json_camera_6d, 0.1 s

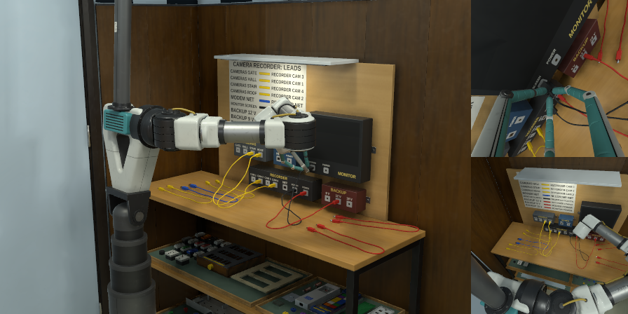R 264 41 2245, 52 57 63, -51 80 -31, 14, tips 0 -13 199, 11 7 199, -11 7 199. Base. Camera 717, -1 -97 -23
{"arm": {"position": [0.264, 0.041, 2.245], "rotation": [0.684, 0.159, -0.712, -0.507, 0.805, -0.308], "gripper": 0.014, "thumb": [0.000, -0.013, 0.199], "index": [0.011, 0.007, 0.199], "middle": [-0.011, 0.007, 0.199]}, "base": [0.000, 0.000, 0.000]}

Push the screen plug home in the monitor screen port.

{"arm": {"position": [0.264, 0.041, 2.245], "rotation": [0.684, 0.159, -0.712, -0.507, 0.806, -0.307], "gripper": 0.014, "thumb": [0.000, -0.013, 0.199], "index": [0.011, 0.007, 0.199], "middle": [-0.011, 0.007, 0.199]}, "base": [0.000, 0.000, 0.000]}
